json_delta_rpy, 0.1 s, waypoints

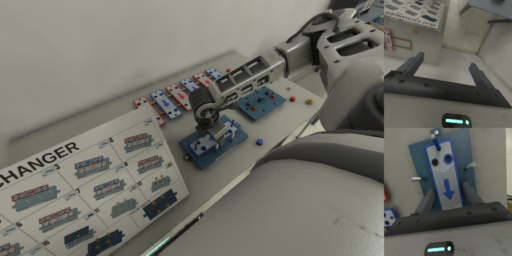R 322 -305 856, -1 -32 -95, -100 0 1, 68. L 411 368 1352, 0 0 -100, 0 100 0, 110. Base. Head -36 52. Camera 101 -44 1330, 50 -36 -79, -59 -81 0

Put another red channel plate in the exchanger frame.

{"right": {"position": {"x": 0.1, "y": 0.0, "z": 21.3}, "rotation": {"roll": 0.5, "pitch": -0.2, "yaw": 0.5}}, "head": {"pan": 0.3, "tilt": -0.2}}
